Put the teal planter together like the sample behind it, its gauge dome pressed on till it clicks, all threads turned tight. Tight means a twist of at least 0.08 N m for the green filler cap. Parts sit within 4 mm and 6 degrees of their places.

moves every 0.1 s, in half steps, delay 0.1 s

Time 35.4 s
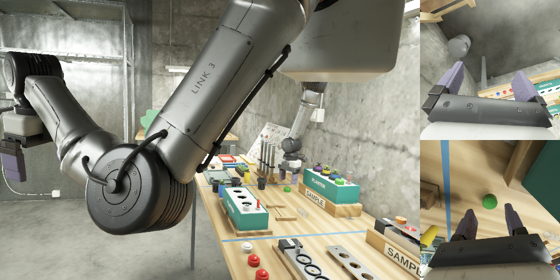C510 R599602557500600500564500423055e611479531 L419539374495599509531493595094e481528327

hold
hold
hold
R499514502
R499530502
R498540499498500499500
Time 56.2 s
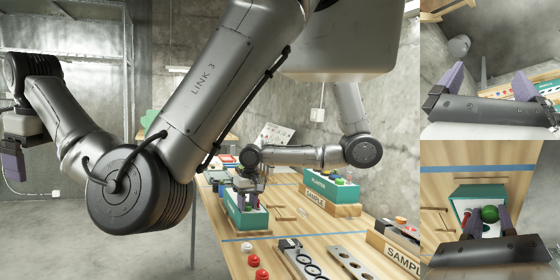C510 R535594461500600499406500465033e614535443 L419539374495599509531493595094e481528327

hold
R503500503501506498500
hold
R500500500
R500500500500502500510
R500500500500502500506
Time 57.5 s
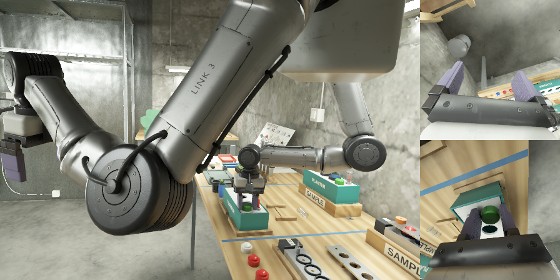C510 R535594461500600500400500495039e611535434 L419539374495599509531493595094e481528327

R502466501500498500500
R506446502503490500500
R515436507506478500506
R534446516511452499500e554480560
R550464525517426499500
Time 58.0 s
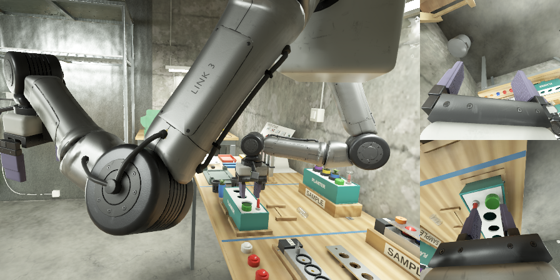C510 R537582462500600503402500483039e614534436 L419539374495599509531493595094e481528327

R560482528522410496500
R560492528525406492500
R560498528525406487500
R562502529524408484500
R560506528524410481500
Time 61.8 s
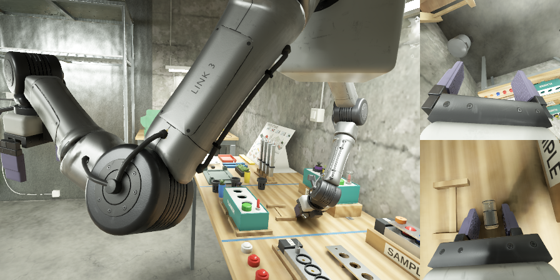C510 R596611492489571570599499517045e631510495 L419539374495599509531493595094e481528327

R500500500500500500461
hold
hold
hold
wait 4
R500484500
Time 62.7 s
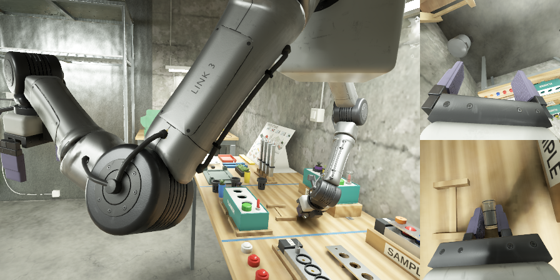C510 R596611492489571570599499517024e631510495 L419539374495599509531493595094e481528327

R498466499499502502500
R494444498495504506500
R484428491488506514500
R468418483478512526500
R450418475466520537500e501438554
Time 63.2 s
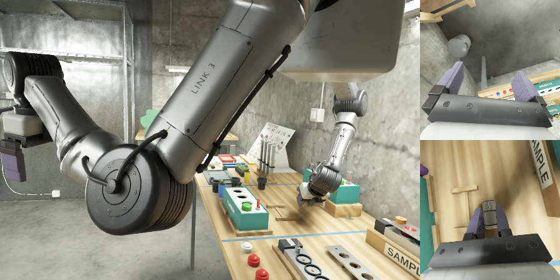C510 R594600491487574567599505514024e633503501 L419539374495599509531493595094e481528327

R442430469456526542500
R438446468452528543500
R438458465451528542500
R438466465449528538500
R438472465447530534500
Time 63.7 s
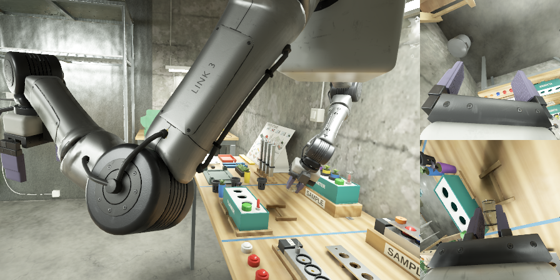C510 R578582482468588537589541479024e633489512 L419539374495599509531493595094e481528327

R439476466446530532500
R439480466444530528500
R441482465442530527500
R439486466441530523500
R441490465440528520500
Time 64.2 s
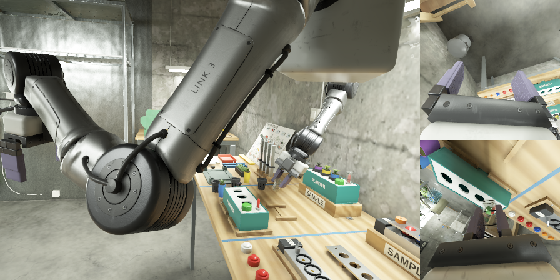C510 R562576472450587502564539434024e631485516 L419539374495599509531493595094e481528327

R442496469443526517500
R448500468446522514500
R457504476454518510500
R469506484466512505500
R481508489479508503500
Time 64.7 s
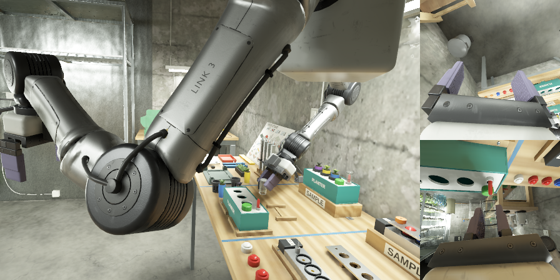C510 R548576465438574475545508411024e631491513 L419539374495599509531493595094e481528327

R488510492487504502500
R495510496493502502500
R498508499
R500504500
R500502500500500500500
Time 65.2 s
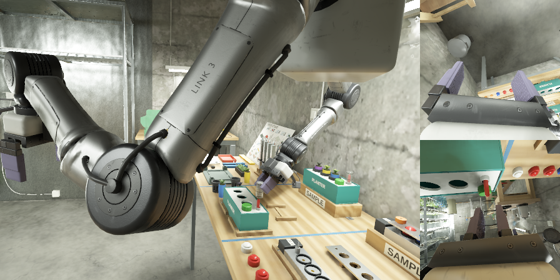C510 R546578463436571470542500409024e630494511 L419539374495599509531493595094e481528327

hold
hold
R499504502
R500510503
R500518500505500497500
R497524497511500494500
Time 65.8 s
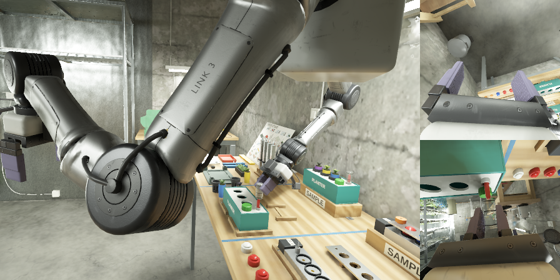C510 R546579464436571470542500409024e630495511 L419539374495599509531493595094e481528327

R494526495515500492500
R495526493518500489500
R498522493516500490500
R497518495512500492500
R500514497507500495500
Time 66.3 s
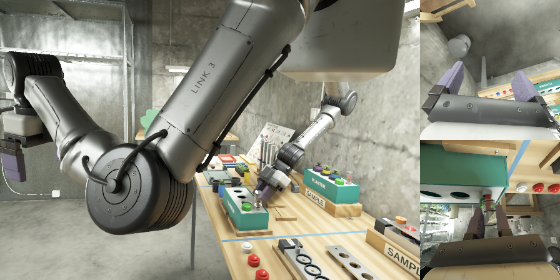C510 R545586462442579481542510410024e627501509 L419539374495599509531493595094e481528327

R500510500
R503506503
R503502505
R505500507497500500500
R505500507493500505500
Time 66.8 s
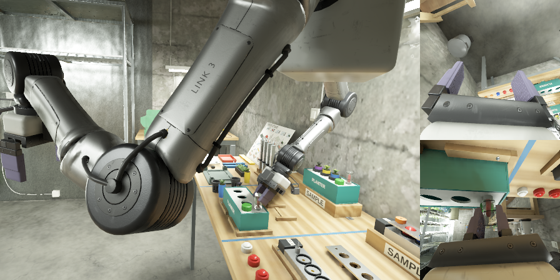C510 R545588462443580482542511410024e626502508 L419539374495599509531493595094e481528327

R505502507488500508500
R505502507484500510500
R502502507482500508500
R502504504485500508500
R502504501
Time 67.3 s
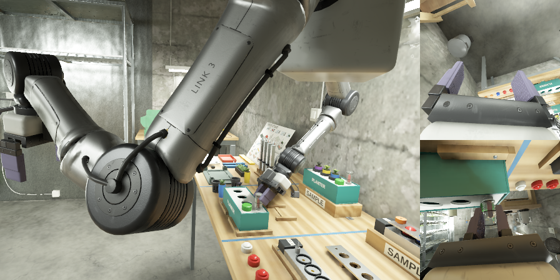C510 R546588464437572471542501409024e628501508 L419539374495599509531493595094e481528327

hold
R498502499500502500500
hold
hold
hold
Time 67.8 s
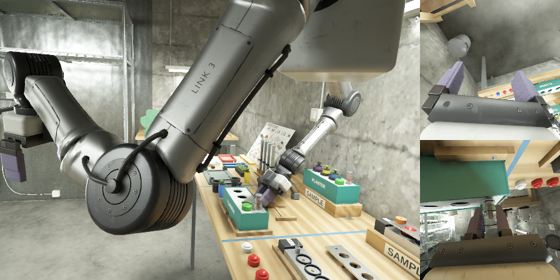C510 R546589464436571471542500409024e628501507 L419539374495599509531493595094e481528327

R500502500
R500506500
R500510500
R500510500
R500514500
hold
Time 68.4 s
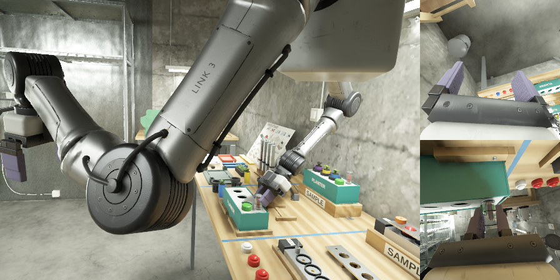C510 R546590464435570470542500409024e629502506 L419539374495599509531493595094e481528327

R500516500
hold
hold
R500506500
R500498500500500497511
hold
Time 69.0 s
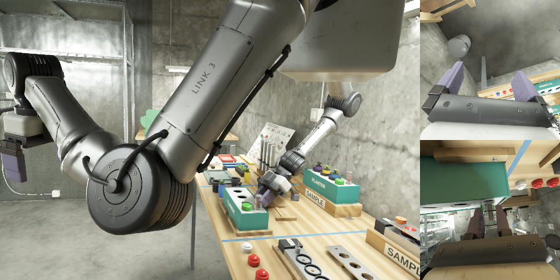C510 R546590464435570470542500409024e629502506 L419539374495599509531493595094e481528327

R500498500
hold
hold
hold
hold
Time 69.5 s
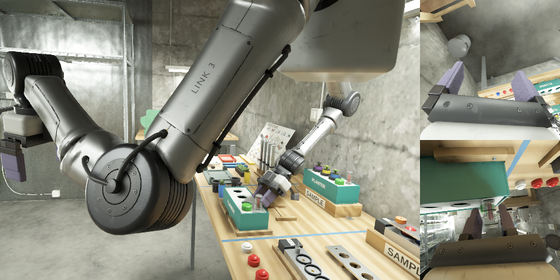C510 R546589464436571470542499409035e628502507 L419539374495599509531493595094e481528327

hold
R500482500
R499462502503498500500
R495442515508494499500
R487432534518490500535e477442560
R470440569537476497500e444434584
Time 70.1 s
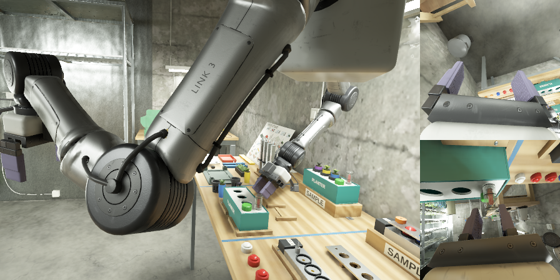C510 R545580466437572471544503410035e628496511 L419539374495599509531493595094e481528327

R455458601556464493500e423434587
R448478622564456490500e428446568
R449490623564452487500e438460547
R451500621563450483500e444476534
R448504624561448479500e448490524
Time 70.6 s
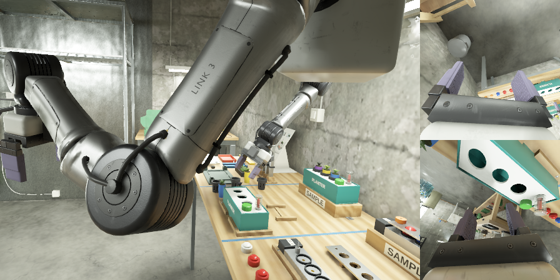C510 R534572490448585490570535438059e612481529 L419539374495599509531493595094e481528327

R447512623558446476500
R447516623555444473500
R448524622552444471500
R451530618549446468500
R453540610544450467500
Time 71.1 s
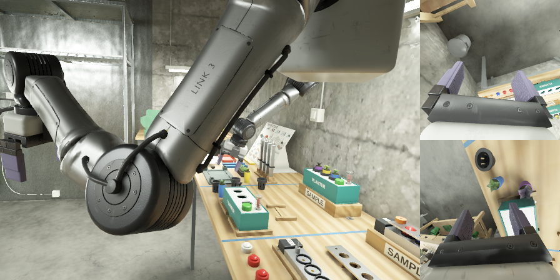C510 R519577527469593519595530507070e598483534 L419539374495599509531493595094e481528327

R458546598539454467500
R469548573528466474500
R479546548519478482500
R490540523511488491500
R495528509505494497500
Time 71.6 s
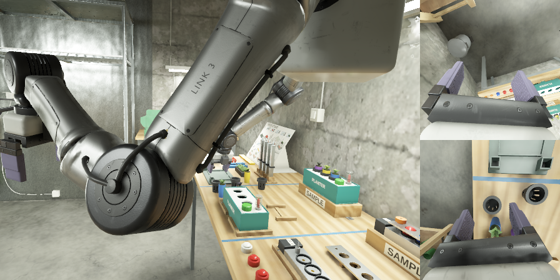C510 R511587546482592535592502540070e582492532 L419539374495599509531493595094e481528327

R500518503
R500512500
R500506500
hold
hold
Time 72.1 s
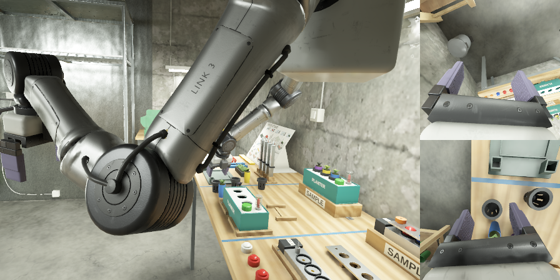C510 R510592548483591537591500542070e579495530 L419539374495599509531493595094e481528327

R500516503
R499532504
R497540503
R497536503
R499528504
R500518503501500498475
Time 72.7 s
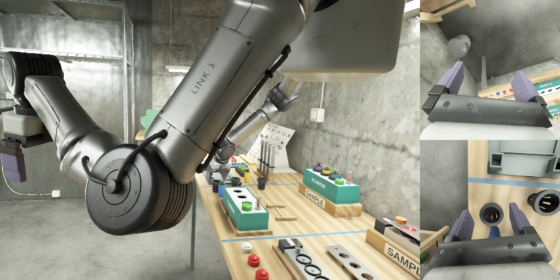C510 R510599549483591537591500542070e576500527 L419539374495599509531493595094e481528327

R499510502
R500506500500500500500
hold
hold
hold
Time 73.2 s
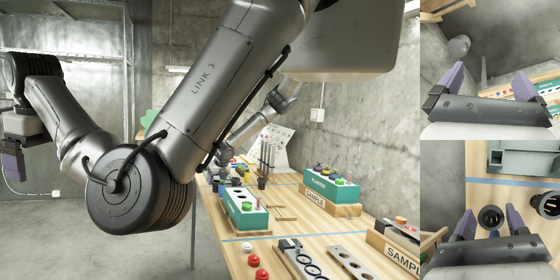C510 R510602549483591537591500542054e575502526 L419539374495599509531493595094e481528327

hold
R500482500
R500460500
R501434496
R505414485
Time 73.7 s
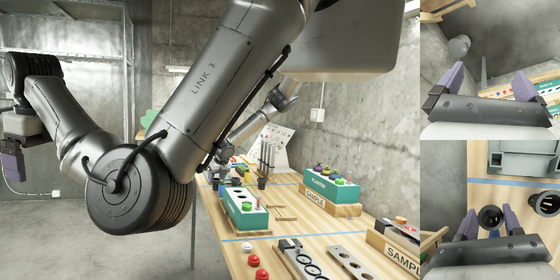C510 R510598549483591537591500542048e576499528 L419539374495599509531493595094e481528327

R510400467500496500500
R519394448500494500500
R527404426498492499500
R534418408498490499500
R537438392500488500500
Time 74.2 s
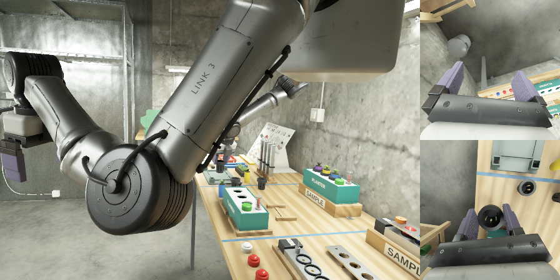C510 R513575540482591537589500545048e588484535 L419539374495599509531493595094e481528327

R541456385500488500500
R542476381498488499500
R542490378498488499500
R543508376500488500500
R544522379500488500500e490554478
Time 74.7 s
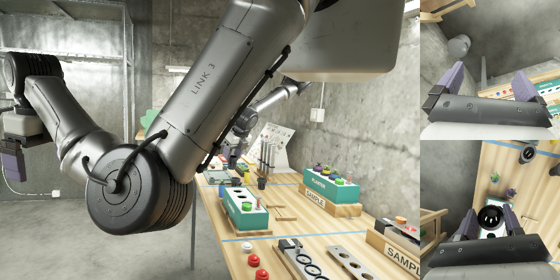C510 R525562508478591534583499555048e594482535 L419539374495599509531493595094e481528327

R541540388500488500500
R534550402500488500500
R525556429
R515552455497496500500
R508540478
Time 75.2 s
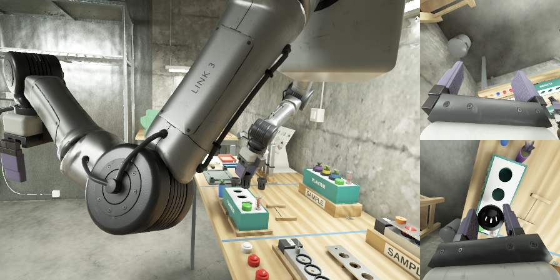C510 R535572481475591532578499563048e592499527 L419539374495599509531493595094e481528327

R504526493500498500500
R501518498
R500512500
hold
hold
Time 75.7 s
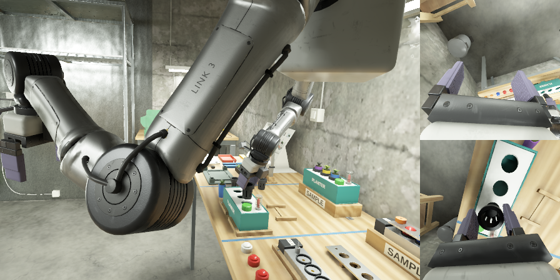C510 R536580478474591531577500564048e591503524 L419539374495599509531493595094e481528327

hold
R502510501
R502522501
R503530500
R501534498
R500536500
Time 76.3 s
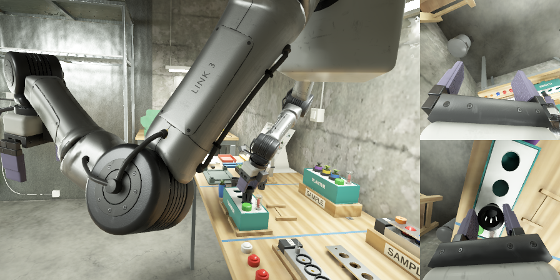C510 R536584478474591531577500564048e591505523 L419539374495599509531493595094e481528327

R500534500
R500530500
R501528498
R500522500
R500514500
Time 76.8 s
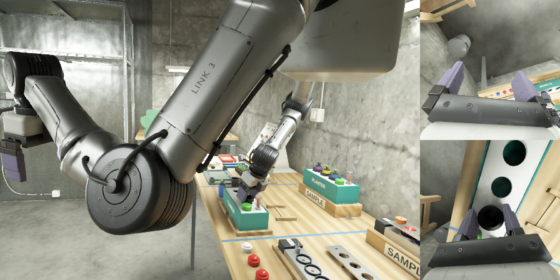C510 R536592478474591531577500564048e590508520 L419539374495599509531493595094e481528327

R500506500
R500502500
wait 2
R500500500502500501512
hold
R500502500
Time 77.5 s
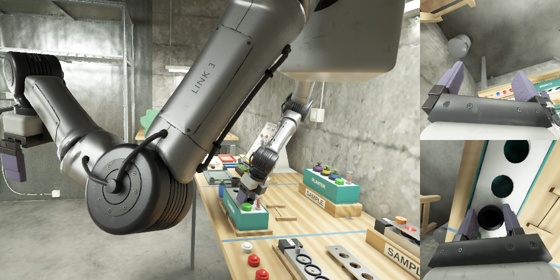C510 R536594478474591531577500564048e590509519 L419539374495599509531493595094e481528327

hold
hold
hold
hold
hold
R502486504
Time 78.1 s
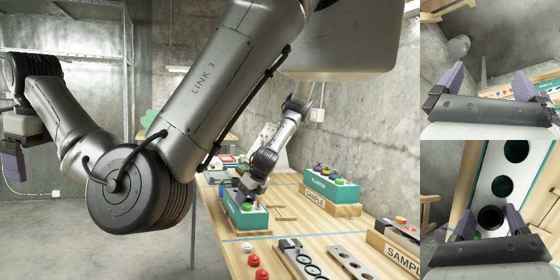C510 R536594478474591531577500564060e590509519 L419539374495599509531493595094e481528327

R504472511500502500510
R513464537500506500500
R525466563500512500500
R534472590500516500500
R539476605500518500500
